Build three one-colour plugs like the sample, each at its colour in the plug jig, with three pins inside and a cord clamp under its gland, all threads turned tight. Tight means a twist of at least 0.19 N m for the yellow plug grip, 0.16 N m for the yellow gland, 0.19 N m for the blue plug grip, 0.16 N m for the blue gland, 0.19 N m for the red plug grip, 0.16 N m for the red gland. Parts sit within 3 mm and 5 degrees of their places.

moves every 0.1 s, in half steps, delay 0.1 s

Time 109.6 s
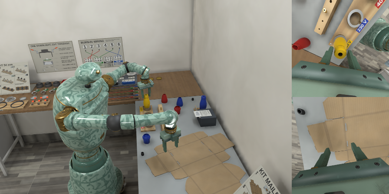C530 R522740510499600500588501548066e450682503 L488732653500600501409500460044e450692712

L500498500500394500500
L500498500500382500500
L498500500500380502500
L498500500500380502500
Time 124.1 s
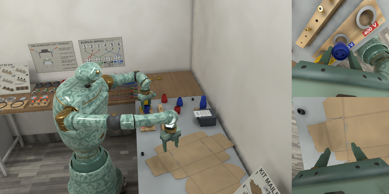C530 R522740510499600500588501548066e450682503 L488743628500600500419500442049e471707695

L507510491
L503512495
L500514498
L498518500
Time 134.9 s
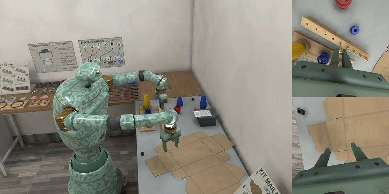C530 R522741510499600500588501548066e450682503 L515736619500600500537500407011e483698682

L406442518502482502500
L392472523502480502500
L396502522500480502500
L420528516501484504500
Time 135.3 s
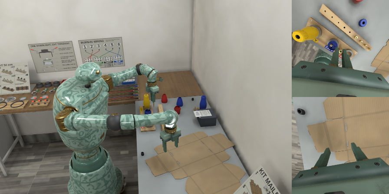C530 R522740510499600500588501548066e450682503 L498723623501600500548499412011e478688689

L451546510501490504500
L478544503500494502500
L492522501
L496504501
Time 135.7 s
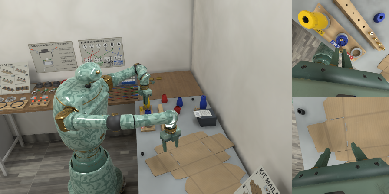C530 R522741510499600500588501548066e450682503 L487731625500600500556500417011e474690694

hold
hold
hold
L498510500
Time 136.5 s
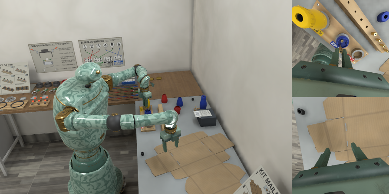C530 R522740510499600500588501548066e450682503 L487736625500600500556500417011e473692695

hold
hold
L500514500
L500530500
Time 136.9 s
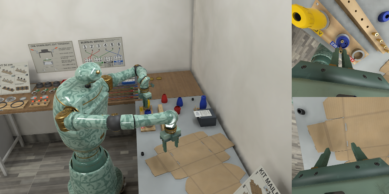C530 R522740510499600500588501548066e450682503 L487737625500600500556500417011e473693695

L498536500
L498534500
L498526500
L498514500
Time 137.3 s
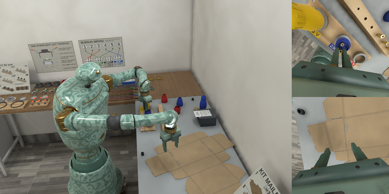C530 R522740510499600500588501548066e450682503 L487744625500600500556500417011e473696695

L498506500
hold
hold
L500500500
L500500500500500500510
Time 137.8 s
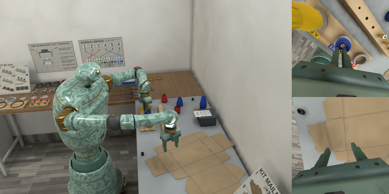C530 R522740510499600500588501548066e450682503 L487746625500600500556500417011e472697695

hold
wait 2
L500496500
L502472498500494500500
L511448490500488500500
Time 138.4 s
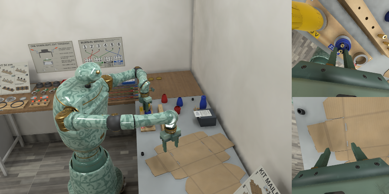C530 R522740510499600500588501548066e450682503 L487745625500600500556500417021e472697695

L534446472500474500500
L559464452500458500500
L578486440500448500500
L585502432500446500500
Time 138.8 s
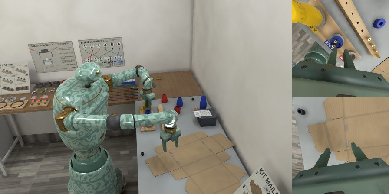C530 R522740510500600500588500548066e450682503 L494736620500600500570500429021e478693689

L587512432500446500500
L581520435500448498500
L563540450500454498500
L541556465500466498500
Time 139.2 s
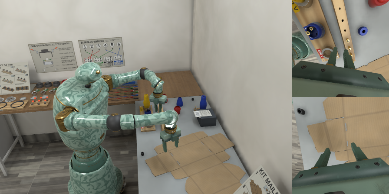C530 R522740510499600500588501548066e450682503 L511738606499600500592501460021e487692673

L520554485499482496500
L505544495
L500524500
hold
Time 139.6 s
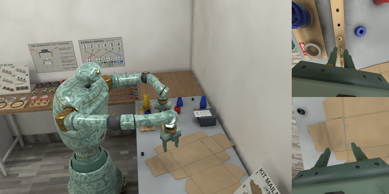C530 R522740510499600500588501548066e450682503 L517749601500600500597500476021e489697667

hold
hold
L498500500500500500479
hold
hold
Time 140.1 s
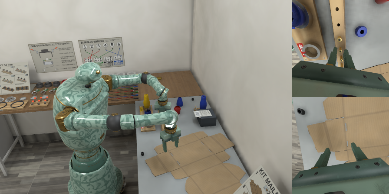C530 R522740510499600500588501548066e450682503 L517750601500600500597500476019e489698668

hold
L498490500
L498472500
L498450500
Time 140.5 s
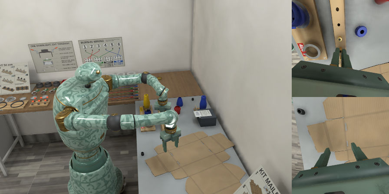C530 R522741510499600500588501548066e450682503 L517748601500600500597500476009e489698668

L498430500
L491418507500490500500
L477418520500470502500
L459432535500452502500
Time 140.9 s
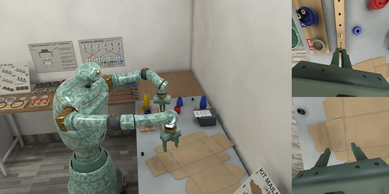C530 R522741510499600500588501548066e450682503 L516734602501600500598499481009e489690668

L441450550500444502500
L430466559500440502500
L427474562502438502500
L428490560502438502500
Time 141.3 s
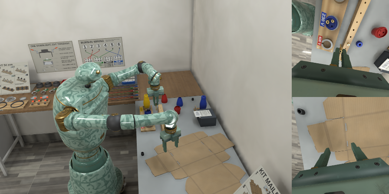C530 R522740510499600500588501548066e450682503 L504724612501600499598500521009e483680679

L435512554500442502500
L451532540500456502500
L473548522500472502500
L489542508500486502500
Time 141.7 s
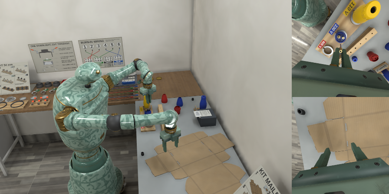C530 R522740510499600500588501548066e450682503 L492728622500600500584500555009e475679691

L496522503
hold
L498498500
hold
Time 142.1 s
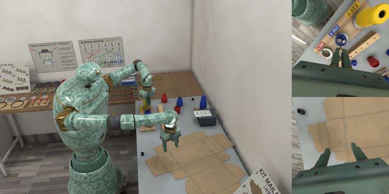C530 R522740510499600500588501548066e450682503 L492732623500600500582501558009e474681692

L498504498
L498514498
L498520498
L498522500
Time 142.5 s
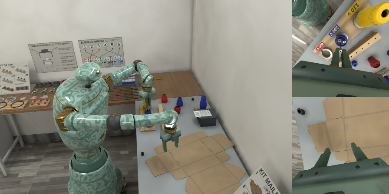C530 R522740510499600500588501548066e450682503 L492734622500600500582500558009e474682692

L498516500
hold
hold
hold
L498514500
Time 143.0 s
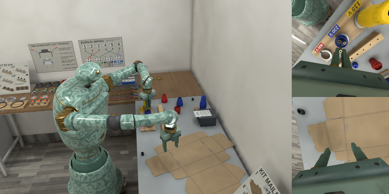C530 R522740510499600500588501548066e450682503 L492737622500600500582500558009e475684692

L498530500
L498538500
L498534500
L498524500
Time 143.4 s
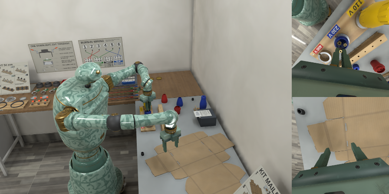C530 R522740510499600500588501548066e450682503 L492742622500600500582501558009e475686692

L500514500
L500506500
hold
hold
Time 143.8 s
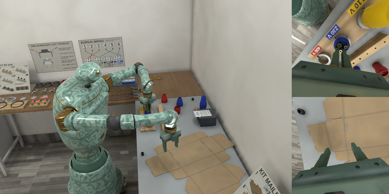C530 R522740510499600500588500548066e450682503 L492746622500600500582500558009e475688692

L498502500500500500540
L498502500500500500540
L498502502500500500540
L500502502500500500517
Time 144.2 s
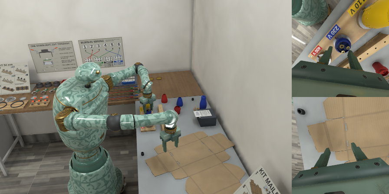C530 R522740510499600500588500548066e450682503 L491746622500600500582500558051e475688692

hold
hold
L502482500500498500500
L509456503500494500500
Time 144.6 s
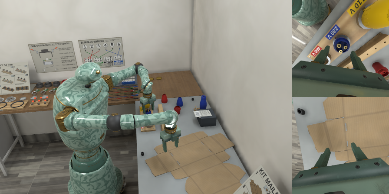C530 R522740510499600500588501548066e450682503 L492746622500600500582500558066e475688692

L529446508500486500500
L561460517500476500500
L591484525500466500500
L608506530502460500500
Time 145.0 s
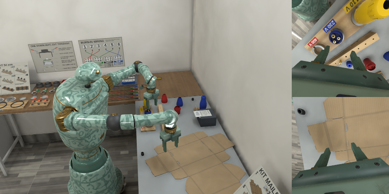C530 R522740510500600500588500548066e450682503 L501737625500600499573501568066e475684692

L616518533502456500500
L619522534502456498500
L616522533500456498500
L616522533500456498500
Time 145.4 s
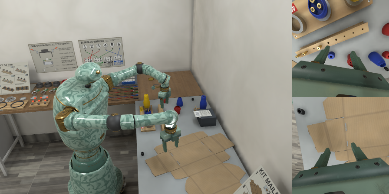C530 R522740510500600500588500548066e450682502 L525740632499600500549501587066e479685688

L606520530501464496500
L587516523501474496500
L555510516501486496500
L526504508
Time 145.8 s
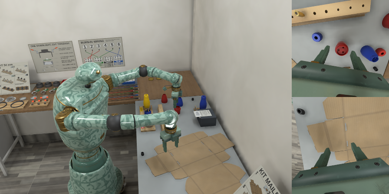C530 R522740510499600500588501548066e450682502 L545744637499600500527501596066e485688678

hold
L500498500500500498500
hold
hold
L498524498
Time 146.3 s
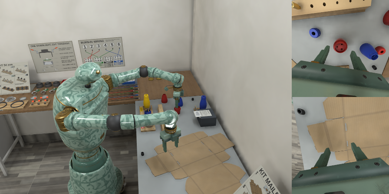C530 R522740510499600500588501548066e450682503 L547744638500600500526500596066e486688676

L498548498
L498554500
L500540500
L498520500
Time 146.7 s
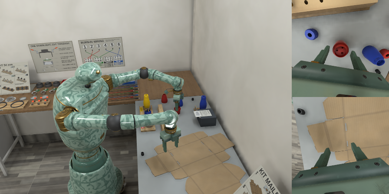C530 R522741510499600500588501548066e450682503 L547752638500600500526500596066e486692676

hold
hold
hold
L500498500500500500460
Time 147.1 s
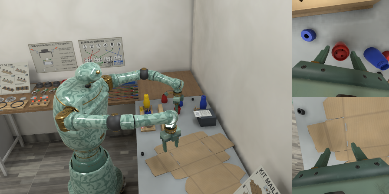C530 R522740510499600500588501548066e450682503 L547755638500600500526500596066e486693676

L500498500500500500460
L498498500500500500460
L498498500500500500490
L498482500500504500490
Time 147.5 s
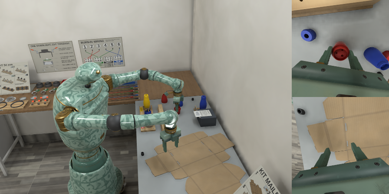C530 R522740510499600500588501548066e450682503 L547755638500600500526500596050e486693676

L498454498500510500490
L489432494500532500500
L478428487500562500500
L467434481500584500500
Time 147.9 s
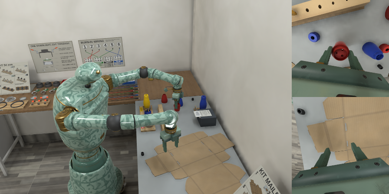C530 R522740510499600500588501548066e450682503 L546745637501600500542500591050e486690677

L458448474500590502500
L448458467500594502500
L444468466500594502500
L440476465500596502500
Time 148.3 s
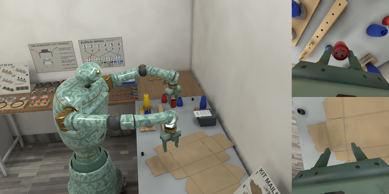C530 R522741510499600500588501548066e450682503 L537735631501600500589500546050e484687680

L440484463500594502500
L437490461500596502500
L437492459498596502500
L437492461498592500500
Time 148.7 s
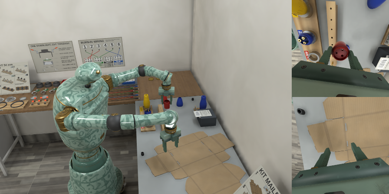C530 R522741510499600500588501548066e450682503 L524732623500600500598500479050e483688681

L437492461500594500500
L438492463500594502500
L437492461500594502500
L437494461498592502500
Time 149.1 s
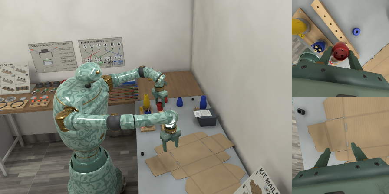C530 R522740510499600500588501548066e450682503 L511730615500600500562500422050e484690680

L437496461498592500500
L437502461500594500500
L440508463500592500500
L444520466500592502500
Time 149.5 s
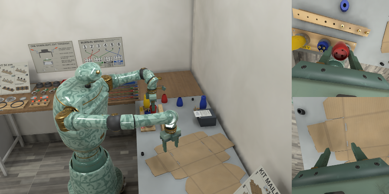C530 R522740510499600500588501548066e450682503 L499730607500600500499500400050e486693676

L449536469498592502500
L460548476498578500500
L476554486498550500500
L489544494500526500500
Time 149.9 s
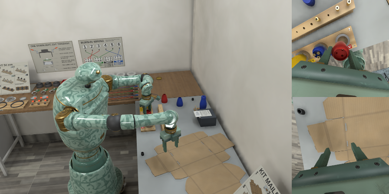C530 R522740510499600500588501548066e450682503 L490739601500600500442500418050e488702670

L496522499500510500500
hold
hold
L505504495
L513508490
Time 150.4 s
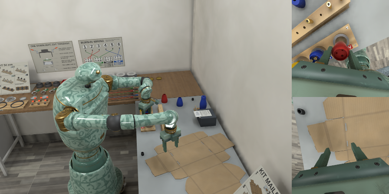C530 R522740510499600500588501548066e450682503 L489743600500600500437500423050e487707670

L512510488500502500500
L509508493
L504510497
L500514500
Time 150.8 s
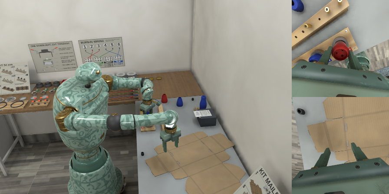C530 R522741510499600500588501548066e450682503 L491745598499600500436500423050e487709667

L498518500
L498520500
L498520500
L498518500
